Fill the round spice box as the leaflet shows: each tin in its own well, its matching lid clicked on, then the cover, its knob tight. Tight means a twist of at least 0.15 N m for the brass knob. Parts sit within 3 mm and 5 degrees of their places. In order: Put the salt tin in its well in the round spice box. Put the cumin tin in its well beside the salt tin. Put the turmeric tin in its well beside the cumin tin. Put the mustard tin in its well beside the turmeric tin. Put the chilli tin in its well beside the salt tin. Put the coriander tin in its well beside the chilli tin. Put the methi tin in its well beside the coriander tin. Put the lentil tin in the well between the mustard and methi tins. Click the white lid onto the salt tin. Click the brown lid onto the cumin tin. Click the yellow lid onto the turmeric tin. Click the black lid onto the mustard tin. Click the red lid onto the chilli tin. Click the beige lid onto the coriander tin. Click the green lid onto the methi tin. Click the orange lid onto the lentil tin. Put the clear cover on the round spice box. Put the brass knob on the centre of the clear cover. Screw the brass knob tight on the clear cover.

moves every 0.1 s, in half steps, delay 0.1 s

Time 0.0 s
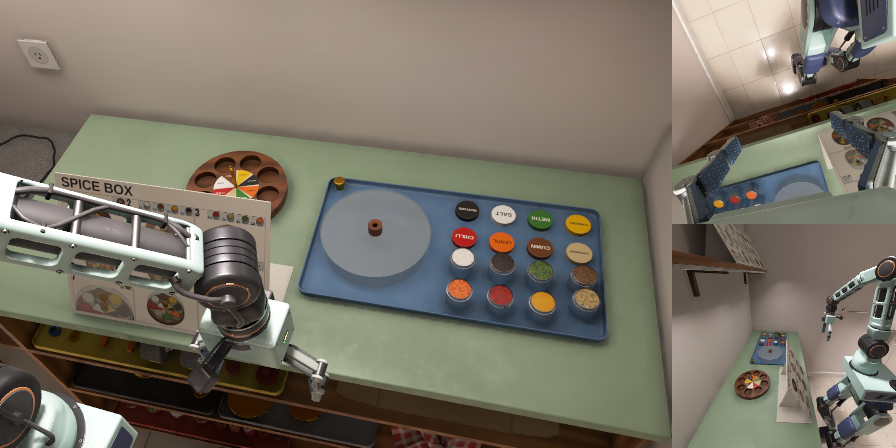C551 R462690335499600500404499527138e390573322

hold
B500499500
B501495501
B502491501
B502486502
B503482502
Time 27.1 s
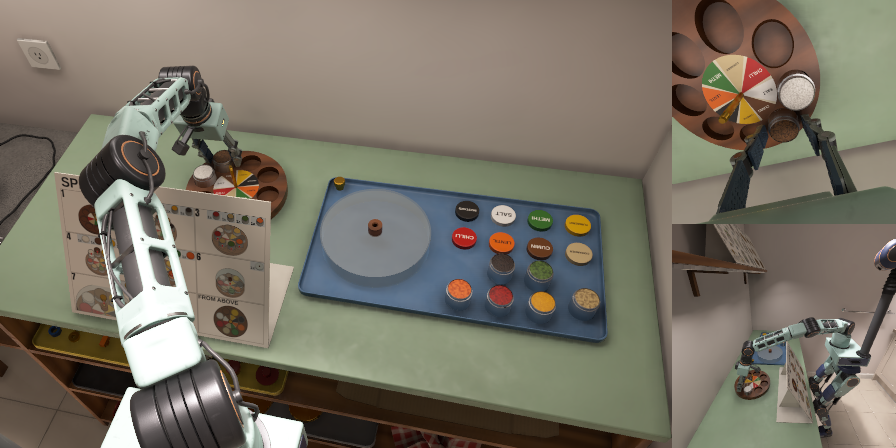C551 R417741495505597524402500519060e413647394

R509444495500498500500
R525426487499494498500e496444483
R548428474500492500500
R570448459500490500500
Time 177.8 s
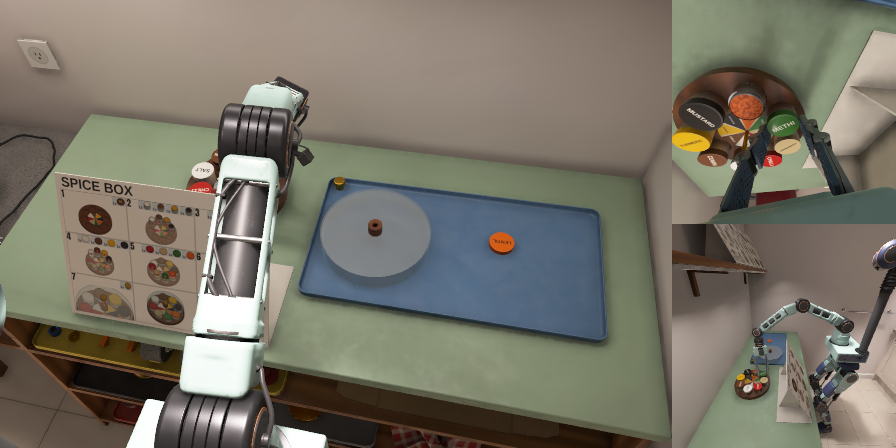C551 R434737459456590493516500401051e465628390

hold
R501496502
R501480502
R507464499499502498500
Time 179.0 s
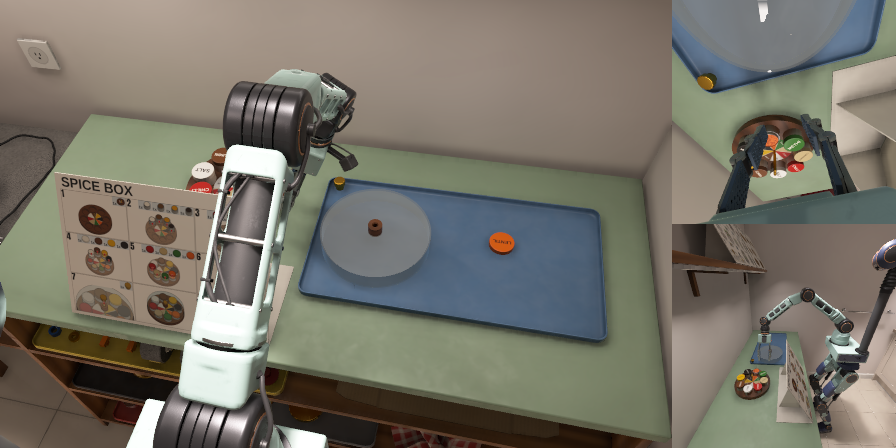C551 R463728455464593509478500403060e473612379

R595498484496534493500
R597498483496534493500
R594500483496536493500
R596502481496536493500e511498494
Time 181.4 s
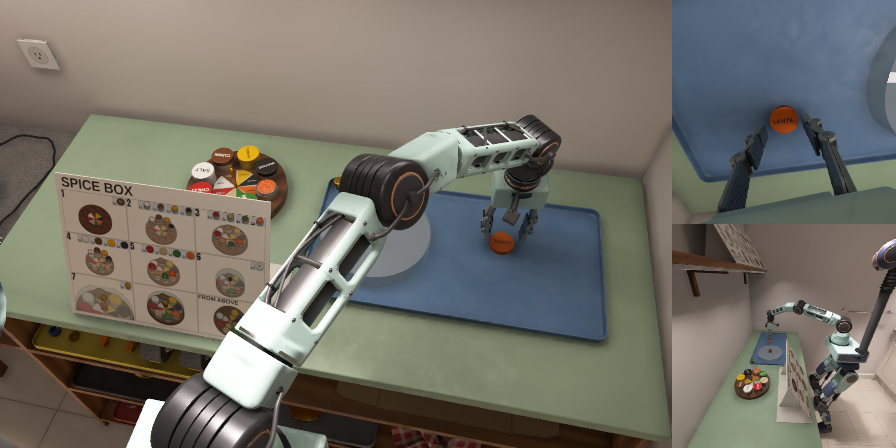C551 R571742435501600509401500510060e506642378

R500502500
R500512500
R499524498
R499528498
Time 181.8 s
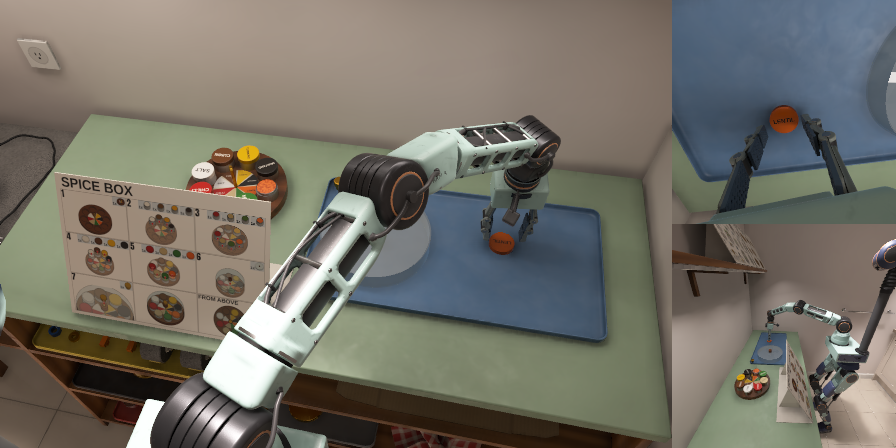C551 R571743435501600509400500510060e506642378

R500526500
R500516500
hold
hold
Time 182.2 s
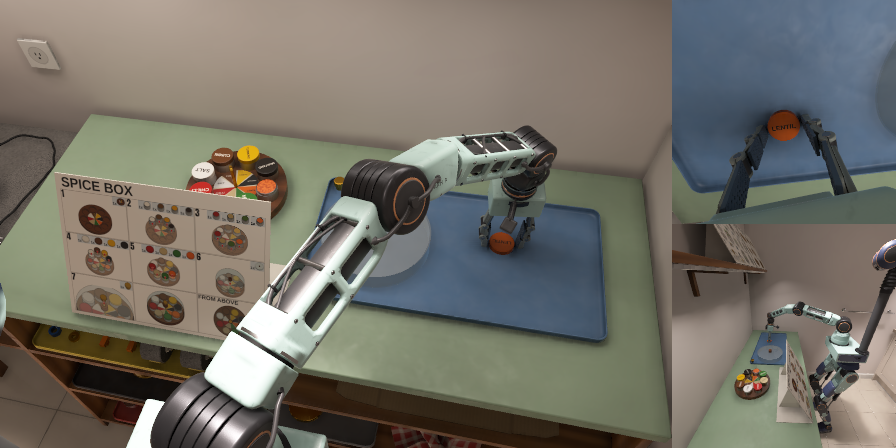C551 R571749435501600509400500510060e506645378

R500498500500500500460
R500500500500500500460
R500500500500500500460
R500500500500500500490
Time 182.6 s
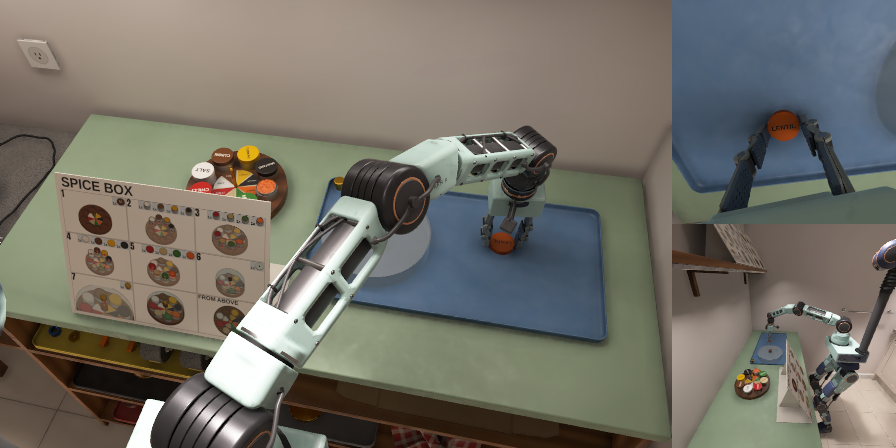C551 R571748435501600509400500510051e506645378

R500500500500500500490
R500500500500500500490
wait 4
R500480500
R493458504
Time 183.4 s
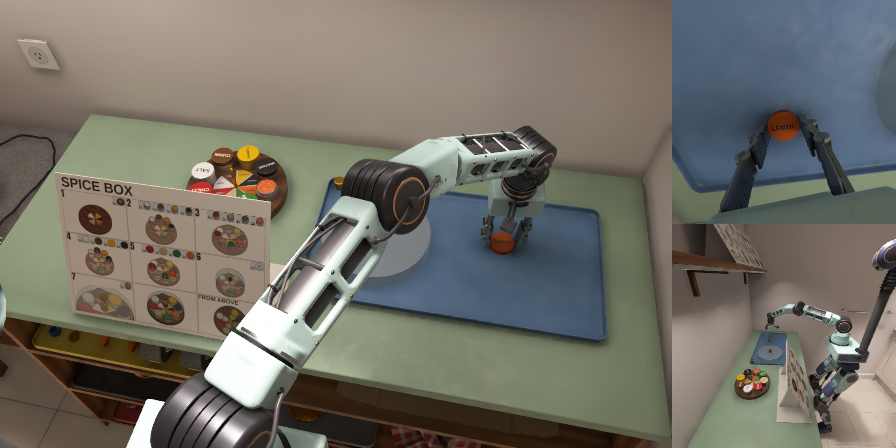C551 R571748435501600509400500510050e506645378

R463444512500502500500
R433444519498504501500e439438517
R409452525497504500500e426436519
R402466528497504500500e427446515
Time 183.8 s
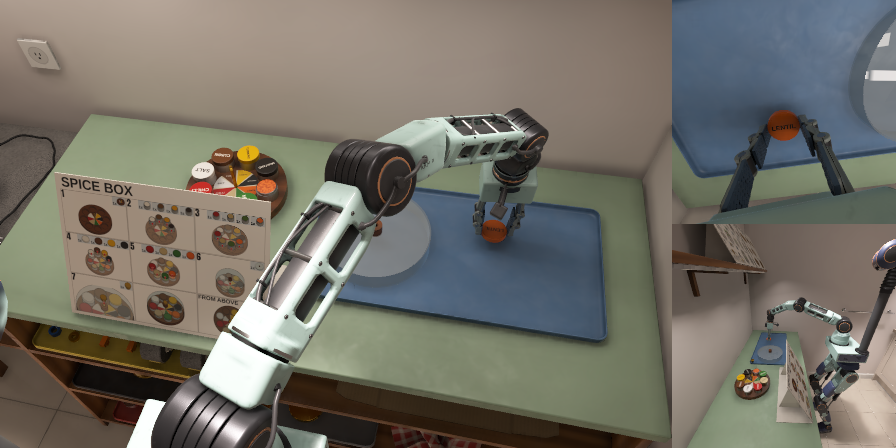C551 R563738437501600509401500511050e499634380

R398476529500504500500e428452513
R398480529500504500500e431460510
R395482529500504503500e432468509
R396486531500504503500
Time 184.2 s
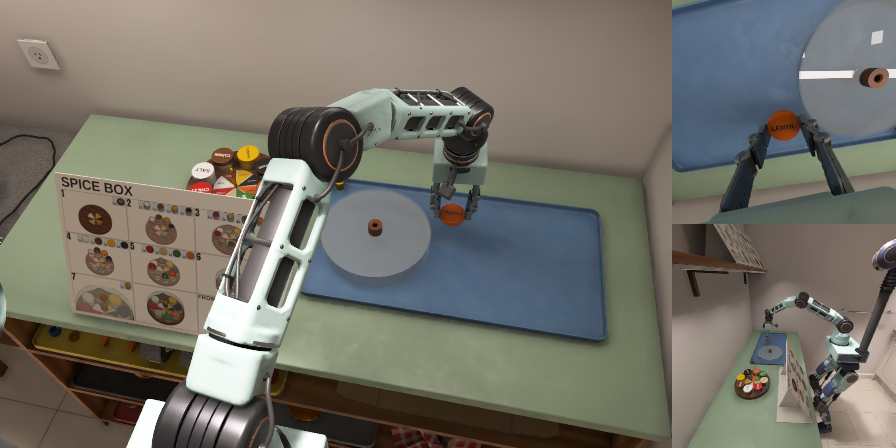C551 R541732443502600509401501515050e483623383

R398490529498504501500
R393490530500504500500
R393490530500504500500
R396492531
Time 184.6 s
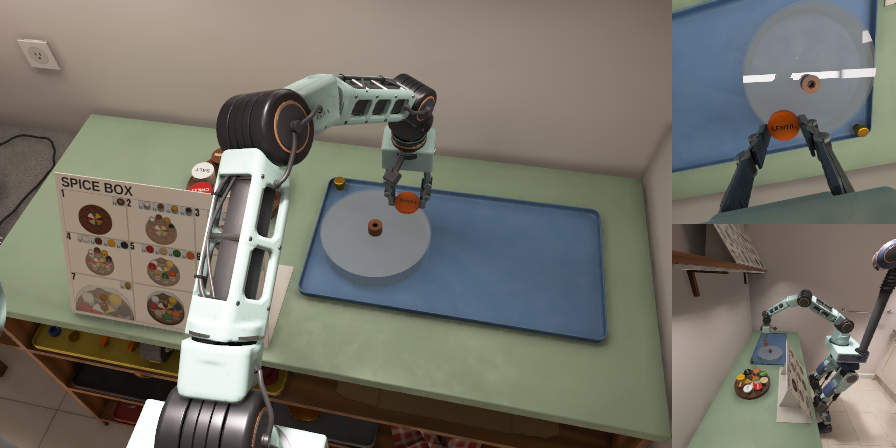C551 R518729450502600509402500518050e468617384

R396496531498504501500
R396496531
R395496529501504502500e439502501
R395496529501504502500
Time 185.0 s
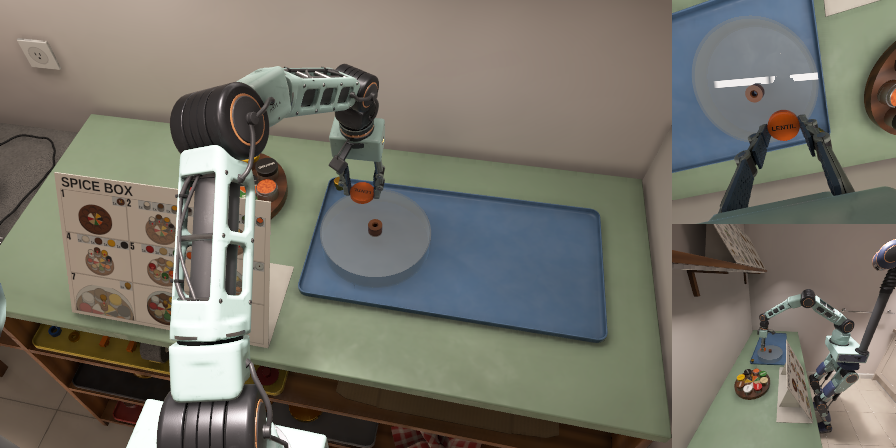C551 R498728455502600508402501520050e455616384

R398500529500504500500
R396500531
R393502530501504502500
R396504531501504502500
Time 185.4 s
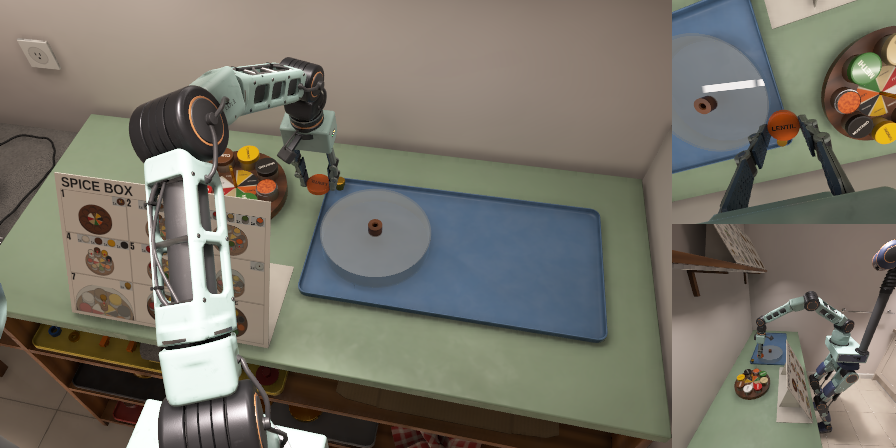C551 R472727463502600508403500523050e442618384

R398506529501504502500
R403510527
R427516521500502500500e465530505
R458520511500502500500e474526506
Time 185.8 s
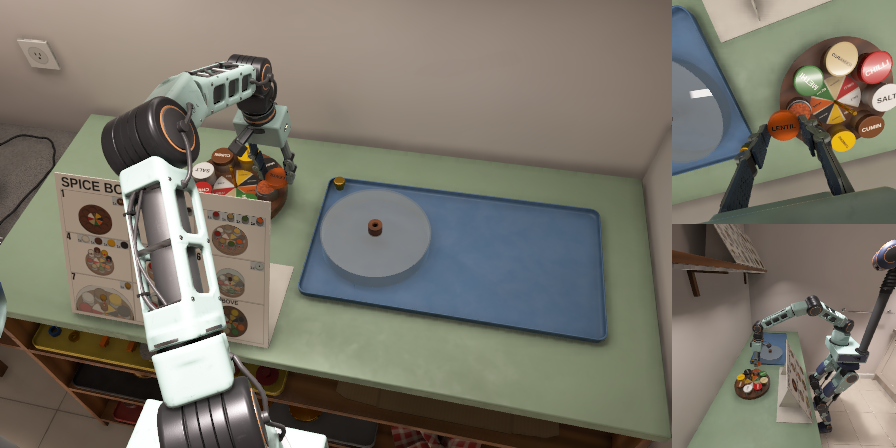C551 R449728469502600508403500526050e432623385

R481512505
hold
R500500500
hold
